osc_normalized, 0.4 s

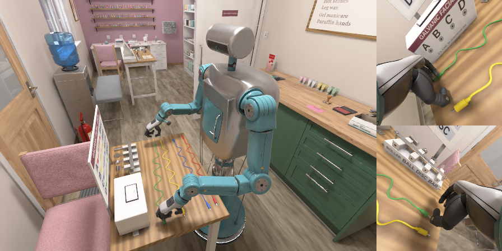R 406 -269 891, -1 -2 -100, 99 -13 -1, 9, tips 18 30 107, 18 64 108, 6 43 74. L 435 278 838, -7 2 -100, -99 7 7, 23, tips 17 -19 107, 17 -71 108, 6 -44 74. Base. Camera 518 741 1640, -28 -79 -55, -94 33 0

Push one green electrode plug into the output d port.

[0.000, 0.000, 0.000, 0.000, 0.000, 0.000, 0.81, 0.000, 0.000, 0.000, 0.000, 0.000, 0.000, 0.000, 0.000, 0.000, 0.021, -0.004, -0.002, -0.006, -0.047, -0.042, 0.77, 0.001, -0.010, -0.007, 0.007, 0.043, -0.017, 0.000, -0.003, -0.013, 0.000, 0.000, 0.000]
